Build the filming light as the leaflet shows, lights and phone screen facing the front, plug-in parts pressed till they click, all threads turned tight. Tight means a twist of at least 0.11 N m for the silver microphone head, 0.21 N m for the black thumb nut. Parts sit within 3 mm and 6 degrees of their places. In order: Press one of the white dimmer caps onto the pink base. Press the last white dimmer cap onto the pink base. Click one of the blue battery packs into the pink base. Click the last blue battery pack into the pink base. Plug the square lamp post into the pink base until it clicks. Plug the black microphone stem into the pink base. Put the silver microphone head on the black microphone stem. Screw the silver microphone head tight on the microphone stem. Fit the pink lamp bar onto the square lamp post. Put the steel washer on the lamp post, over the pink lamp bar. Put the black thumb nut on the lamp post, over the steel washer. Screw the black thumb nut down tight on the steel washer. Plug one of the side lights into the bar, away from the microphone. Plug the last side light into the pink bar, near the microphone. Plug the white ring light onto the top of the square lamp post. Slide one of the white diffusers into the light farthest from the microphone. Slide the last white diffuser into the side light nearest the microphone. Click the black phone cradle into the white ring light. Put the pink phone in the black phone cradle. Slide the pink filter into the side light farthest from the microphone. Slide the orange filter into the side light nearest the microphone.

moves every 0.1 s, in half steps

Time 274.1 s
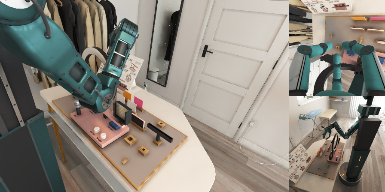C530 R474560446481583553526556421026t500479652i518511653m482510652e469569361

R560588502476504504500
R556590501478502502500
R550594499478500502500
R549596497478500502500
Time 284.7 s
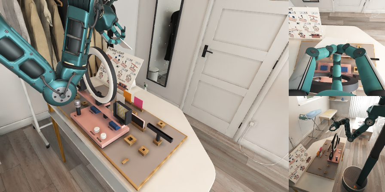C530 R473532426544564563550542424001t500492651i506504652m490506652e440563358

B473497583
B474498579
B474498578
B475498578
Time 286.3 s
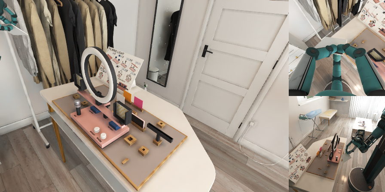C530 R361532429490564576588542477001t500492651i506504652m490506652e380563356

B495499516
R504500502 B498499511
hold
hold
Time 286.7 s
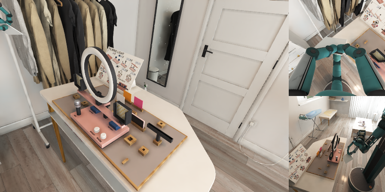C530 R358532428488564576588542479001t500492651i506504652m490506652e378563355

hold
hold
hold
R514496499500502500500 B500500500
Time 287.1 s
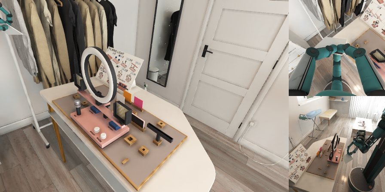C530 R358532428488564576588542479001t500492651i506504652m490506652e378563355

R534494503500506502500
R562492506498510504500
R586488506498514504500
R604486502496518502500
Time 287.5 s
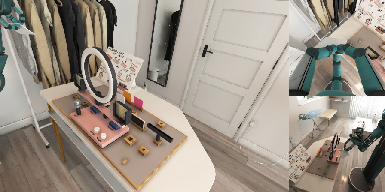C530 R373530429493565576585543470001t500492651i506504652m490506652e384561357

R609486499496518504500
R609488497496518504500
R609490495494518501500
R609492493494518503500
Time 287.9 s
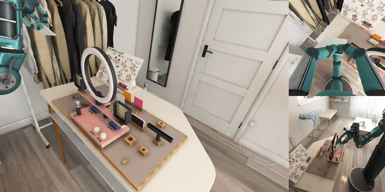C530 R398527428502568573579544458001t500492651i506504652m490506652e397558357

R609492491494518503500
R610494487492516503500
R608496486492516503500
R608498484491516505500
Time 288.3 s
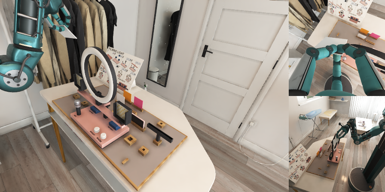C530 R422526425508572569572544446001t500492651i506504652m490506652e410553356

R608500482489516505500
R608502482489516507500
R608506480489514507500
R607510474487514507500
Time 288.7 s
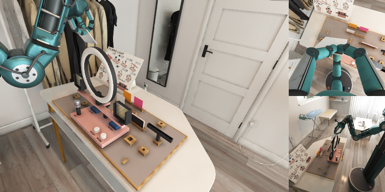C530 R446528421510579561563542435001t500492651i506504652m490506652e422546353

R605512470487516509500
R602516466487516509500
R600522462485516509500
R595528457485518509500
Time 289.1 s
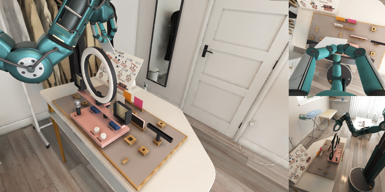C530 R469532412511585551551539424001t500492651i506504652m490506652e432539348

R589532450483518508500
R584538444483516508500
R578544439481516508500
R569552434479516510500
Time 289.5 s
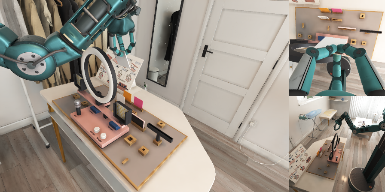C530 R487541399509592537539531413001t500492651i506504652m490506652e439534342

R557558431477514512500
R543568430474512516500
R529574432474508518500
R508578442474504520500
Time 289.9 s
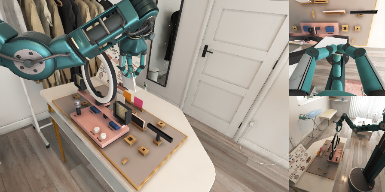C530 R495557384499598519529518406001t500492651i506504652m490506652e443531337

R493574453476500520500
R485556470482498516500
R485534486489498511500
R490514495
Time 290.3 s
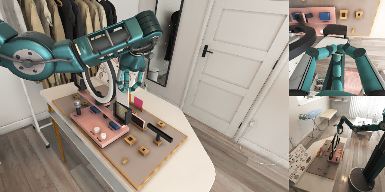C530 R492568378488599507528511405001t500492651i506504652m490506652e444531336

R496504500
hold
hold
hold
R500504500502498500500
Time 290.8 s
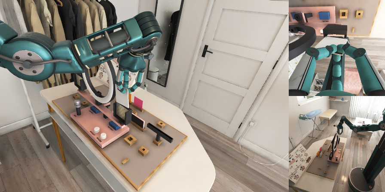C530 R492568378488599508528511405001t500492651i506504652m490506652e443531336

R502508500504498500500
R502510500
R502510500
R500510502
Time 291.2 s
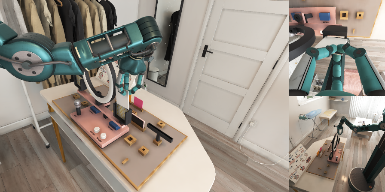C530 R492571378488599509529512405001t500492651i506504652m490506652e443531336

R502506504
R501504506502498500500
R499502508
R497504506502500502500
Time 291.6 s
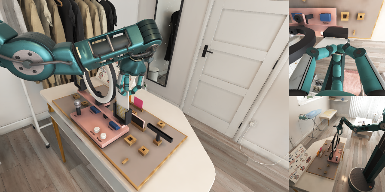C530 R492572379487599510530513405001t500492652i506504652m490506652e444531336

R498504502503500506500
R502504498505500507500
R504506496508500505500
R505508494507500507500
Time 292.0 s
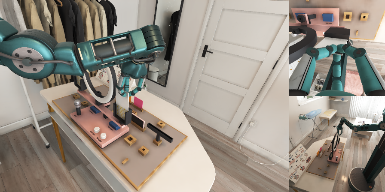C530 R492573379483597514529519406001t500492652i506504652m490506652e445529335

R503506494505502507500
R502506496506500505500
R502508496504500502500
R502504496502500502500
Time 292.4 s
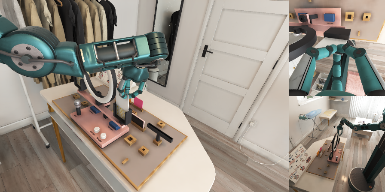C530 R493575378479596517528523407001t500492652i506504652m490506652e446527334

R500502498
hold
hold
R500508500
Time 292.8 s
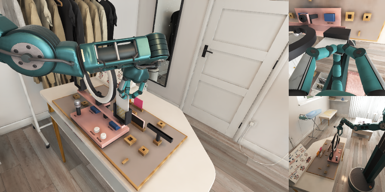C530 R493575378479596518528523407001t500492651i506504652m490506652e447527334

R500516500
R500524500
R500532500
R500534500
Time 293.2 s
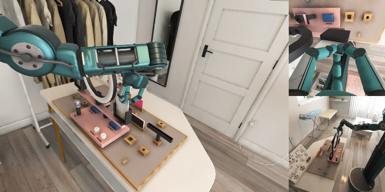C530 R493581378479596517528523407001t500492651i506504652m490506652e447527334

R500532500
R500526500
R500520500m511494494
Rt500503498i494497496m507496496
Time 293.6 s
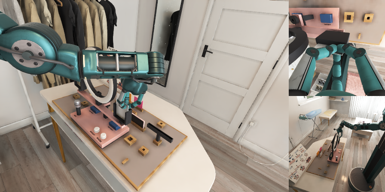C530 R493586378479596517528523407001t500492652i506504652m490506652e447525334

Rt500495500i503502499m500500499
R502498500t500491501i508505500m495503500
Rt500490501i509505501m495503500
Ri508505501m495503500
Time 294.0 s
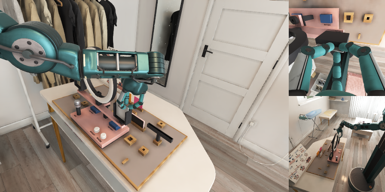C530 R493586378479596517528523407017t500483652i514508652m486508652e448525334

Rt500498500i503502500m498501500
Ri501500500
hold
hold
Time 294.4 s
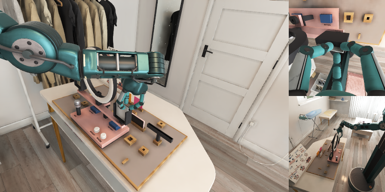C530 R493586378479596517528523407020t500482652i516509652m484509652e448525334

R500490498
R500480496500500502500t500497500i503502500m497502500
R502474496
R505470494
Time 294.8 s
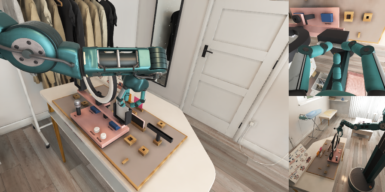C530 R494582377478596517528523407025t500479652i518510652m482510652e448525333

R514470481498504498500
R526474462495508493500
R538482439491514491500
R548490420487518489500
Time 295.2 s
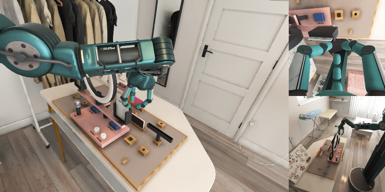C530 R501577367485598514521517404026t500479652i519511652m481511652e448525330

R549498410483520486500
R545504408479520488500
R537508411477518492500
R530506421476514496500
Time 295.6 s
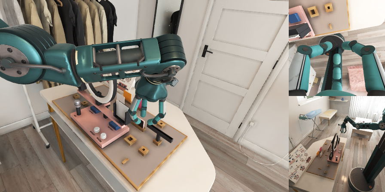C530 R510578347493600500508501400026t500479652i519511652m481511652e450525322

R518506443480510498500
R509504465486506501500
R504502484
hold
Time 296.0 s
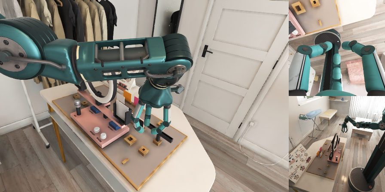C530 R512579340492599492504493400026t500479652i519511652m481511652e451522320

hold
hold
B502500502
B509500507
B519500516
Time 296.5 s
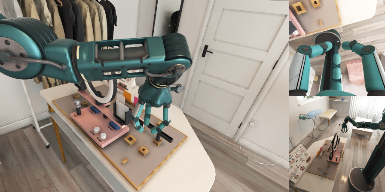C530 R512578341493599493505493400026t500479652i519511652m481511652e452522322

B529501526
R501502512 B538501534
B547502539
B554502545
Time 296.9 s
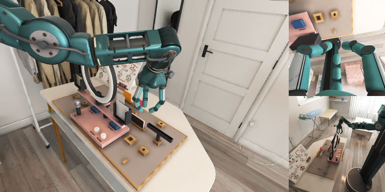C530 R511578371493599492514493401026t500479652i519511652m481511652e452522346

R498500504 B559503550
B563503553
B566504555
R498500504 B567504556
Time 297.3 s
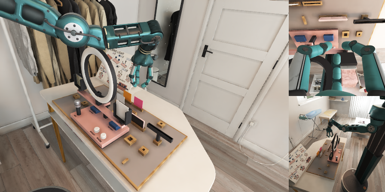C530 R501579420495599491530493405026t500479652i519511652m481511652e448522386

B567504555
B566503553
B562503551
B556503548
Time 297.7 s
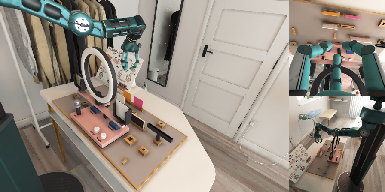C530 R483579470496599489546492411026t500479652i519511652m481511652e436522426

B551503542
B544502534
R501498494 B535501527
B526501521
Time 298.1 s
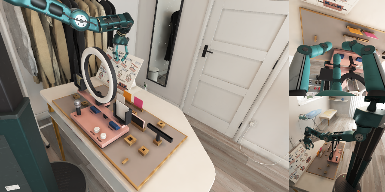C530 R466579502498599489555492417026t500479652i519511652m481511652e425522453

B516501514
R505498492
hold
hold
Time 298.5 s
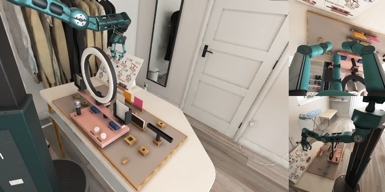C530 R463579507498599489557492418026t500479652i519511652m481511652e423522458

R500498496
hold
hold
hold
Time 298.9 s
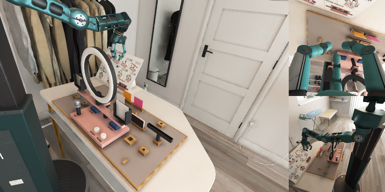C530 R463579507498599489557493418026t500479652i519511652m481511652e423522457

hold
hold
R505508490498502498500
R508520485497504494500
